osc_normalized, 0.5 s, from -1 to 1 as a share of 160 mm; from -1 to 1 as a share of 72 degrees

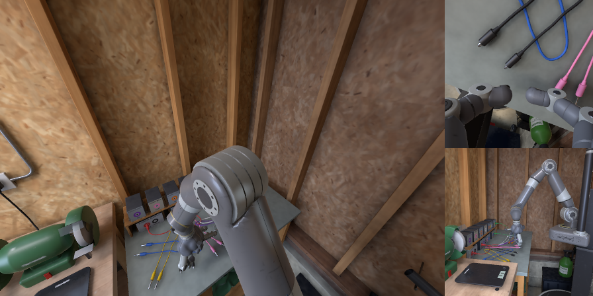R 388 232 78, -2 -9 -100, 81 -59 4, 16, tips 0 -21 158, 30 125 157, 0 19 160, -30 125 157. Base. Camera 29 146 847, 86 -9 -49, -11 -99 0

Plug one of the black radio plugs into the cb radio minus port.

[0.164, 0.108, -0.108, 0.024, -0.004, -0.364, 0.78, 0.000, 0.000, 0.000, 0.000, 0.000, 0.000, 0.000, 0.000, 0.000, 0.000, 0.000, 0.000, 0.000, 0.000, 0.000]
